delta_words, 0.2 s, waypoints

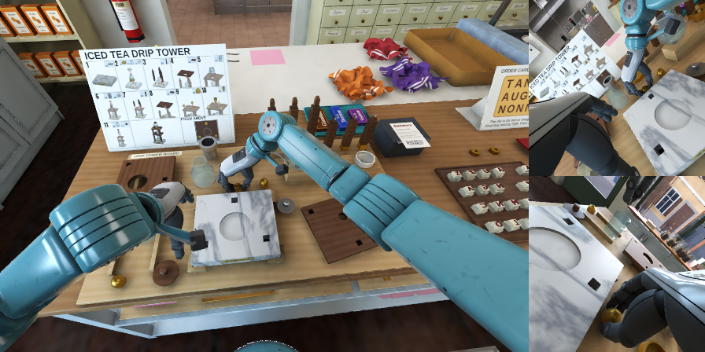R -77 534 392, -3 100 0, -99 -3 -10, 19, tips 15 29 124, 24 62 125, 6 63 125. L -159 414 216, 0 100 0, 10 0 -100, 96, tips 15 12 123, 23 -106 124, 6 -106 125. Base. Camera 1319, 0 78 63, 100 0 0

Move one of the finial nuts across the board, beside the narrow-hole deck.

R up 7 close 15t501511497i499495499m500494498 L right 0
